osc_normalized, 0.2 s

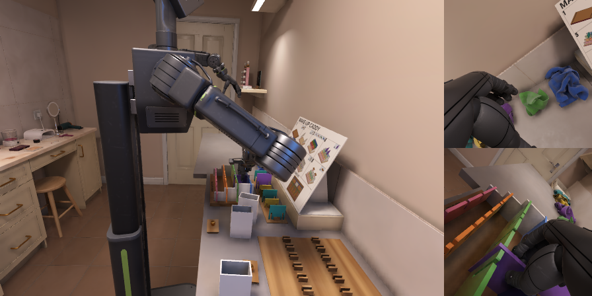R 360 67 85, 3 12 -99, 14 98 12, 6, tips 12 30 104, 19 49 105, 4 48 105, -9 35 47, -18 35 43. L 388 417 417, 0 0 -100, -100 0 0, 81, tips 13 10 103, 18 -89 104, 3 -89 105, -11 -90 102, -24 -88 86. Base. Camera 56 -761 497, 23 93 -30, 97 -23 4

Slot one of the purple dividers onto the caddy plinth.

[0.014, 0.001, 0.103, 0.000, 0.000, 0.000, 0.66, 0.003, -0.008, 0.002, 0.000, 0.008, -0.002, 0.000, 0.011, -0.001, 0.004, -0.010, 0.017, -0.001, -0.006, 0.021, 0.000, 0.000, 0.000, 0.000, 0.000, 0.000, -1.00, 0.000, 0.000, 0.000, 0.000, 0.000, 0.000, 0.000, 0.000, 0.000, 0.000, 0.000, 0.000, 0.000, 0.000, 0.000, 0.000, 0.000, 0.000]
